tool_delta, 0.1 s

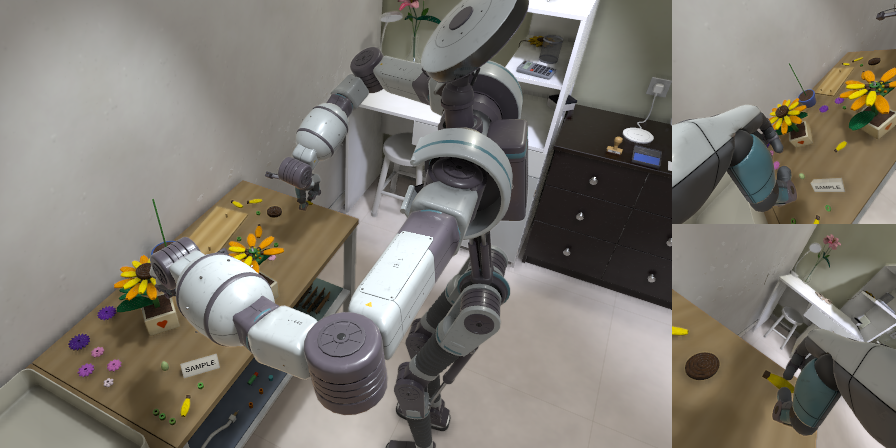R -98 1181 1518, 2 100 2, 41 -3 91, 6, tips 25 38 133, 26 75 136, 9 54 88. L -378 968 867, 0 100 0, 68 0 -74, 14, tips 24 -34 133, 26 -82 135, 9 -54 93. Base. Camera 1271, 0 64 77, 100 0 0

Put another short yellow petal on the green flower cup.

R493459468500499486498t500501499i500498499m500500500 L499500500t500500500i500500500m500500500 B500500500
